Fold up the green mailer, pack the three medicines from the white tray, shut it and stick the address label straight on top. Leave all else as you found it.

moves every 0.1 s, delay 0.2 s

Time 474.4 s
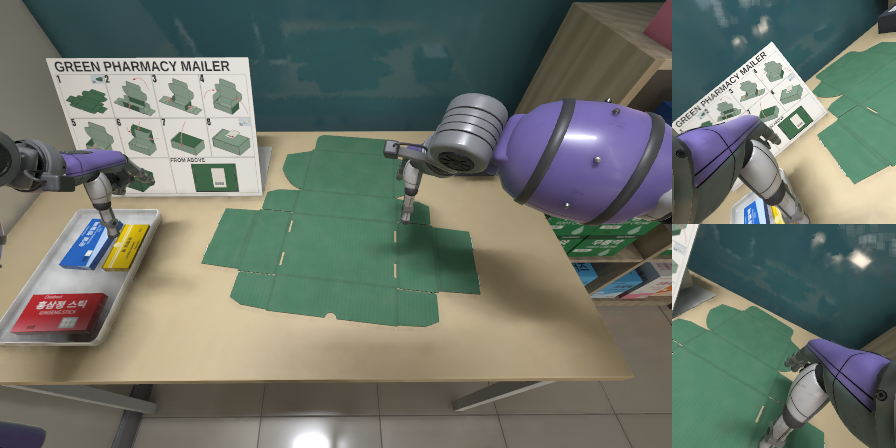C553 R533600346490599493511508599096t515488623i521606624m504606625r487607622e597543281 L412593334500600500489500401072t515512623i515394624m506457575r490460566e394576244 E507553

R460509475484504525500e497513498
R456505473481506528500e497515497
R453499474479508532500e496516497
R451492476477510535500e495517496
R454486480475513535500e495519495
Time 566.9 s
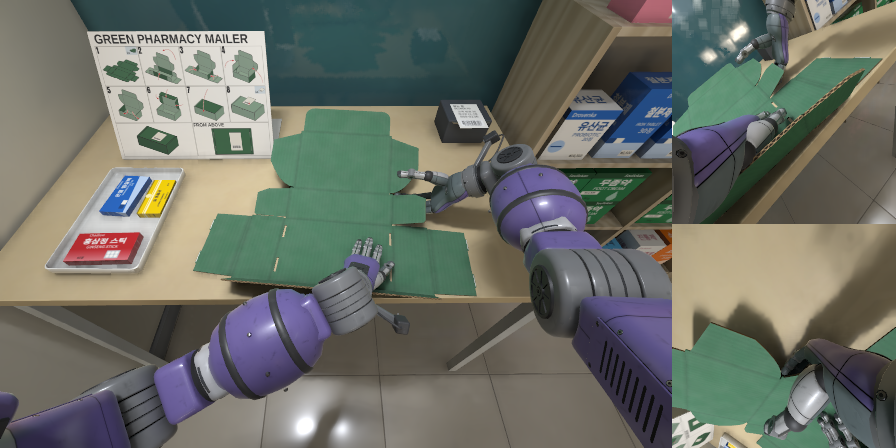C552 R537617369403506522508599510069t515506625i521588626m504590626r487593622e567570284 L514638314500600500473500404036t556396574i526352591m503339592r481351592e440599257 E507553

Rm500494499r501489500 Li501506507m503513516r501504504
Rr501489500 Lm503513515r501504503
Rm499495499r501489499 Li501509510m504514517r501504504
Rr500489499 Li501509511m504515518r501505505
Rm499496499 Li501510511m504516519r501506506
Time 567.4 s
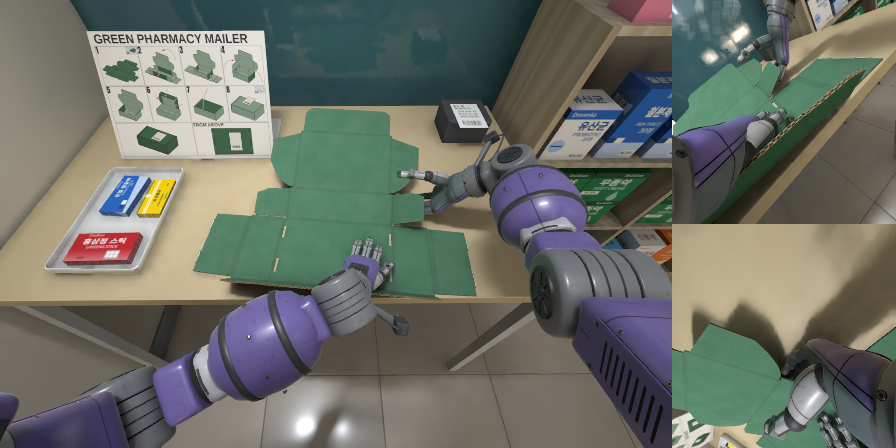C553 R537617369403506522509599509067t515506625i521588626m504588625r487590622e567570284 L514638314500600501473501404035t556396574i526353591m503339592r482351591e439599257 E507553

Li501510512m504517519r501506507
Li501509510m504519520r501506507
R495496502504499500500t500497500i500503500m500500499r501494500 Li501510511m504519520r501506508
R486490504513496497500m500501500 Li501511511m504520521r501506508
R480485502521495495500t500494500i500506500m500505500r501498501 Li501511511m504521521r501506508
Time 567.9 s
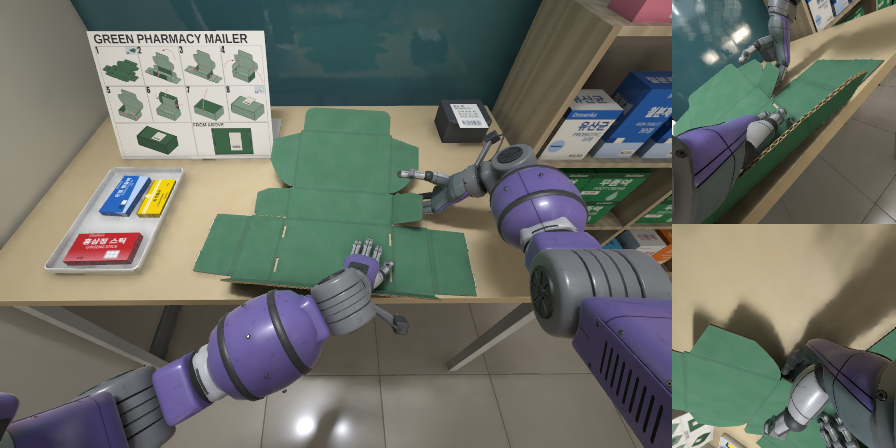C553 R537617369403506521509599510067t515506625i521588626m503587625r487589621e567570284 L514638314501600501473501404033t556396574i527354594m504341594r482354593e439599257 E507553

R481482496525495495500t500494500i500505500m501505501r501499501 Li501511511m504521521r501507507
R485482490527494496500i501503500m501504500r501499501e504532466 Lm505522521r501507507
R489482486527494497500m501502500r502498501e510525467 Li501510511m506522521r502506507
R490483483528493497500t500494499i502501501m501506500r502503501e509522466 Li502510511m507523522r502506507
R491485480528493498500i503499501m501505500 Li502510510m508524522r503506507
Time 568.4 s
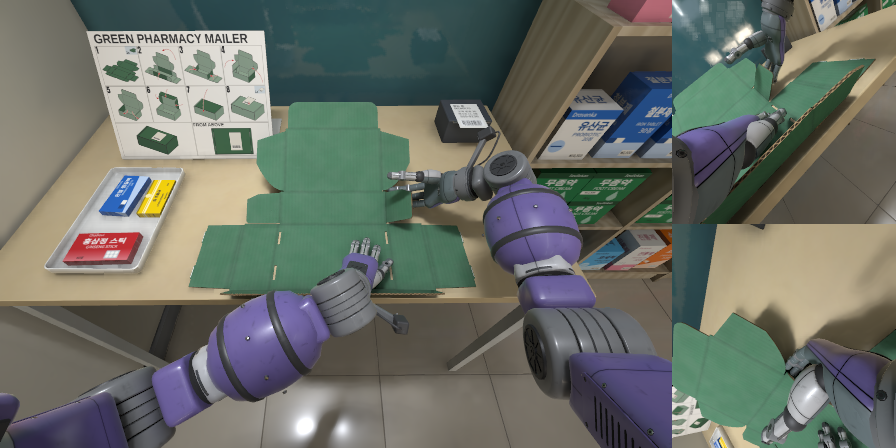C552 R531611365402510515516587546087t515498625i519602624m504597625r487595622e568582272 L513637315500600502475502403031t556396574i526356596m502343597r481356597e439599256 E507553

R493488478528492498500i504496502m501503500r502502501 Li502509509m508525522r503506507
R493488476529492498500t500499500i504491504m501500501 Lm509526522
R493490477528490499500t500496499i505493503m501503501r501503501 Lm509526522r504505506
R494494476527488499500t500495499i505492503m501503501r501504501 Lm509527522r504503504
R495497476526487499500i506491503r501503500 Lm510527522
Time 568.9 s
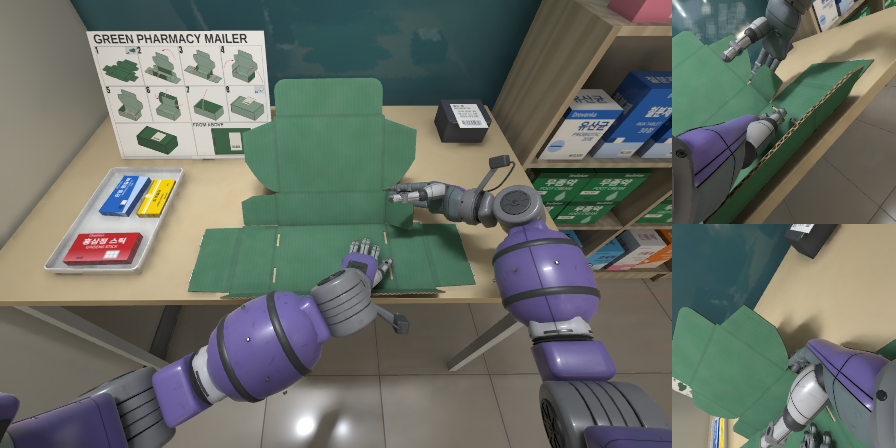C552 R529607353401512508514556582096t515492624i517610622m504606625r488604622e571593255 L513637315500600503475503403030t556396574i526358599m502345600r481357600e439599256 E507553

R495498475526486498500i506489505
R495499476525484497500i507487505m500498501 Li502508507m511527523
R496503477523482496500i507486505m500496501r500498500 Lm511528523r504504504
R499507479520480494500i506489503m500496501 Li502507506m511528522
R502510480516479492500i503492502r500495501 Li501505505m511527522r503503503
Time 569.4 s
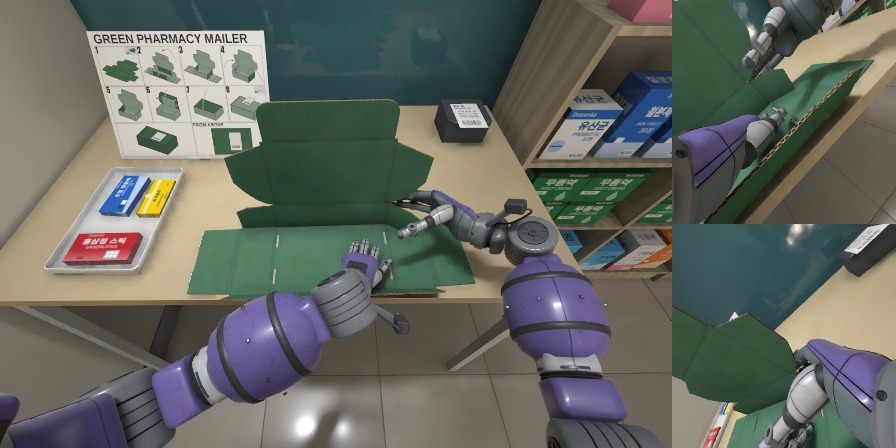C552 R529607340402517493496518598096t515487623i522604625m504609625r489610621e571596246 L513637315500600503476503403029t556396574i527359599m502345601r483357600e439599256 E507553

R500511480514477490500i501489503m500494501r500494502 Li501505504m510527521r502502502
R499514479511477488500i500486504m499492501r499492503 Li501503503m511527521r502501501
R499519478510477486500i499483504m498489502r499490503 Li500504504r502501501
R498525476510477485500i498482505m498486503r499488504 Li500503503r502501500
R497528475508480487500m497482504r498485504 Li500504504r501500500
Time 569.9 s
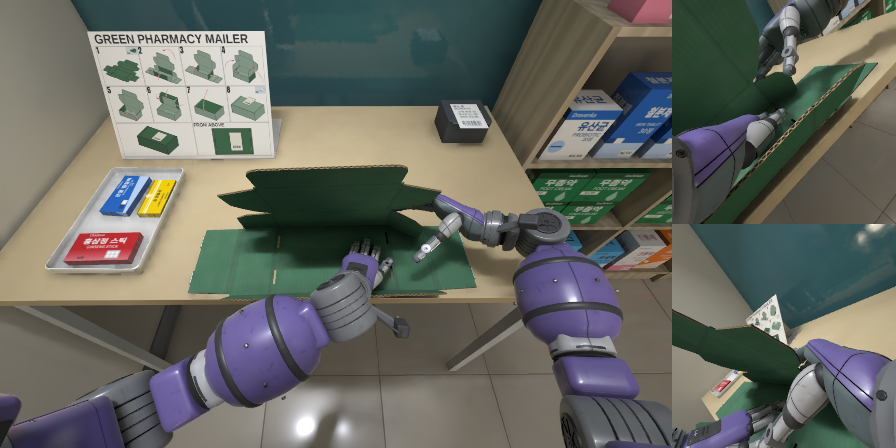C552 R533610333412538472467492594096t515487623i526610623m506616623r489615619e575593251 L513636315501600506476506403029t556396574i528359599m503346601r483357600e439599256 E507553

R494526479m496478504r497482505 Lm511529522r501500500
R492523482494491495500i496480505m496474506r497480506 Lm512530523
Ri496481505m495471506r497478507 Lm512531524r501501501
R492522484491492495500i496482505m495469507r497476507 Li500506506r501501501
Ri495483504m495466506r497474507 Li500506507
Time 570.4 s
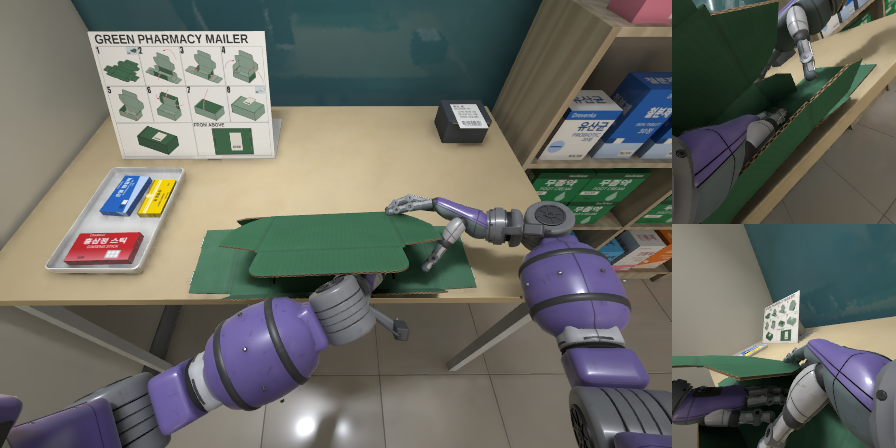C552 R535613330421552469453481586096t515487623i526610623m507621620r489618617e578591254 L514636314502600507475507403030t556396574i527357597m503344599r483355598e439599255 E507553

Rm495464506r497473507
Ri495483504m495461506r498472507 Li499506507
Rm496459506r498471507 Li499505506r500501501
R493523483i495484504m496458505r499469507 Lm513531524
R501501502500500500500t500504501i495481504m496455503r499465506 L501501502500500500500
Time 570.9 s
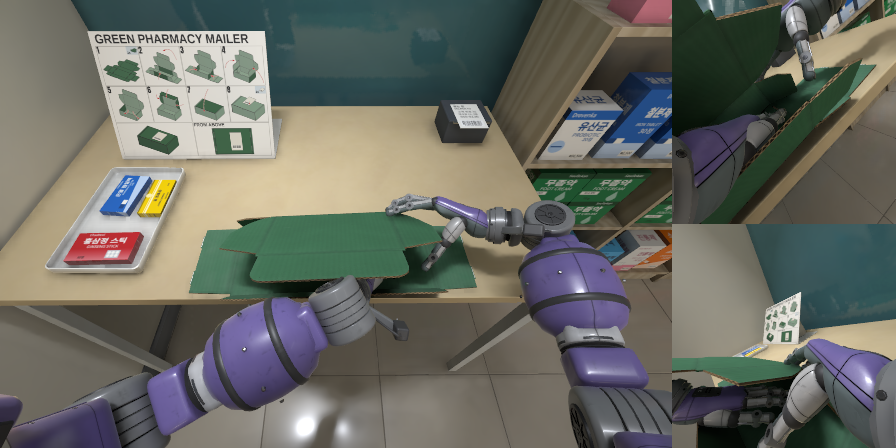C552 R535613331421553469453479586096t515487623i523607623m505618621r487616618e578591254 L514636314503600507475507403031t556396574i527357597m503344599r483355598e439599255 E507553

Rr500463505 Li500505505
Ri497490502m498467499r501474500 Li500501500m508526516r500499500
R498507495m500482498r501490499 Li499496496m500510506r499499499
Ri500498500m500486498r501494498 Li499497497m498506504
Ri501500500m500489499r501500500 Li499498497m496502503
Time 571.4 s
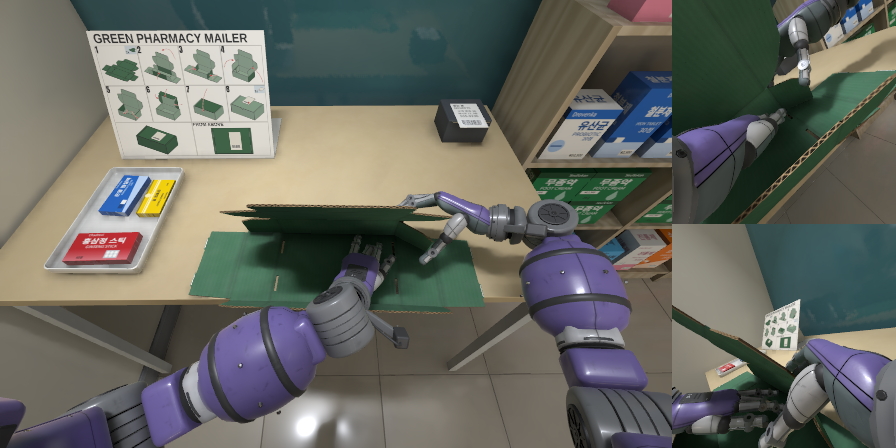C552 R535610332419552473455474586083t515491624i518590628m501589626r486583624e577591253 L514633315505599514476515404017t556396574i528361601m517368618r483355598e437600253 E507553

Ri501502500m500492499r500503500 Li499499499m495500501r500501500
Ri501502500m500494500r501505501 Li499498498m495498500r500501500
Ri501501500m500495500r501506500 Lm494496499r500497495
Ri502501500m500495501r501508500 Lm496495498
Rm501496501r502508499 Lm497495497
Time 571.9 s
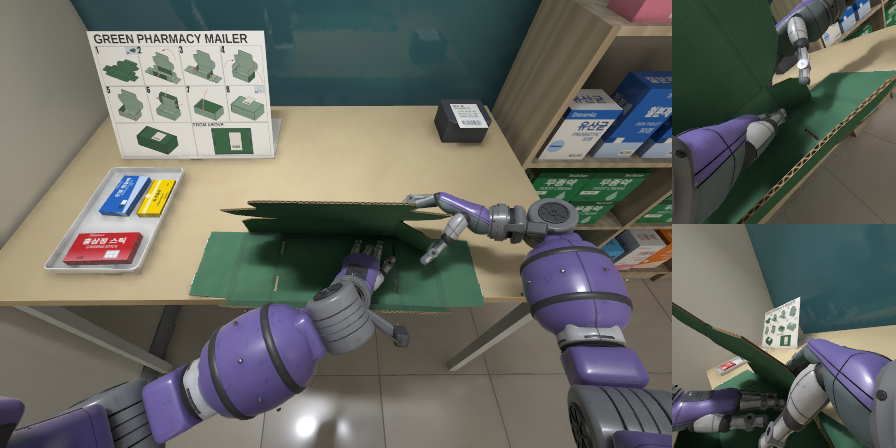C552 R535611332420553472454476586087t515492624i519594627m501593626r486587623e577591254 L514634314505599512475513404021t556396574i527356597m514364616r483361604e437599253 E507553

Ri502501500m501497501r502508499 Lm496496497
Rm501498501r501508499 Lm494497498
Ri501501499m502499500r500506499 Lm494497497
Rm501500500 Lm493496496
Ri500501500m501503500r500502499 Lm492496496
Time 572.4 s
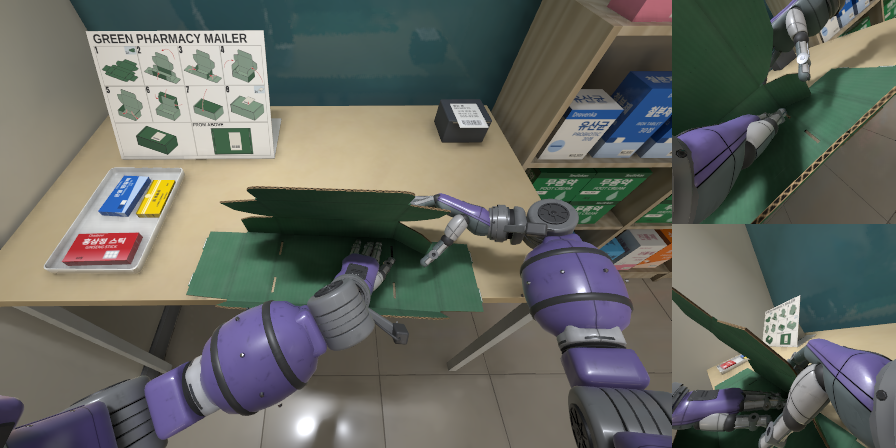C553 R535612331420553471454477586090t515492624i521597627m503595626r488601622e577591253 L514636314503600509475510404026t556396574i527356597m509353609r483358601e438599254 E507553

Rm501504500 Lm493498498
Ri499498501m501504500 Lm495497497
Rm501503499
Rm500503499
Lm499498498
Ri499498500 Lm500498497
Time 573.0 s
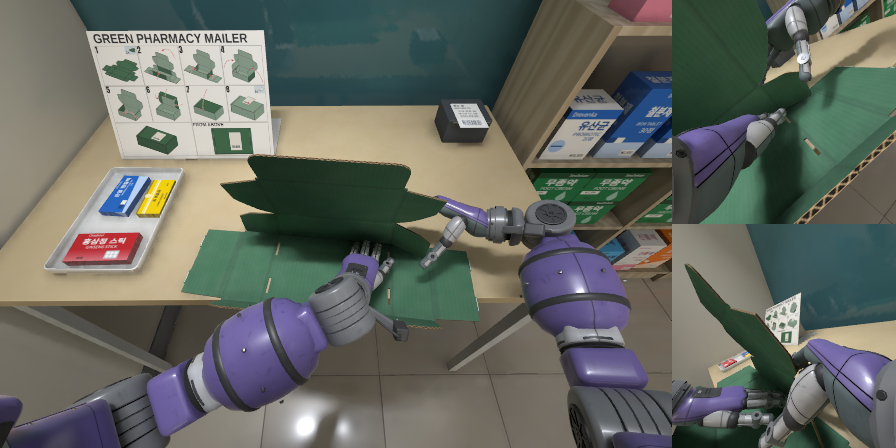C553 R535612331421553470453478586094t515492624i521601626m505601625r488603621e577591253 L514636314503600507475507403028t556396574i526356597m501350606r483358601e438599254 E507553

Lm500497496
Lm501497496
Ri499501499 Lm501494493
Ri499503499
hold
Ri500504499 Lm501495494
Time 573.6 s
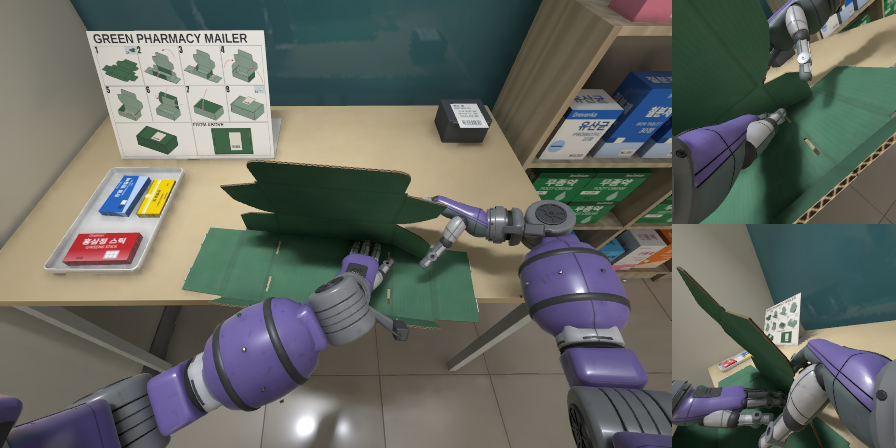C553 R535612331421553470453478586093t515492624i521598627m504602625r488603621e577591253 L514636314503600507475507403029t556396574i526356597m503349604r483358601e438599254 E507553

Ri500504499
hold
hold
Lm501498497
R499500500497502502500t500496499i501502499m500504500r500503500 L500502499499500501500m501498498
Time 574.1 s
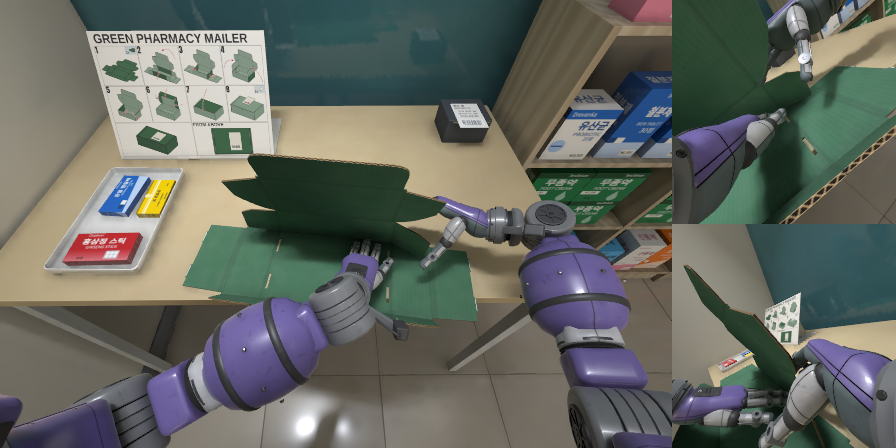C553 R535613330421553470453479586096t515492624i520604625m504602625r488603621e577591253 L514636314503600507475507403030t556396574i526356597m503345600r483358601e438599254 E507553

R495498498491508505500i501503499r500504500 L499505497496501501500m502499499
R492497497486513508500 L499508496494502502500
R491496497484516510500i501503499 L498509496493503502500m501501501
R491496497483516510500 L499511495492503503500m500503503r500499498
R490496496483516510500i500499500 L498514494490503503500m500504505r500500499
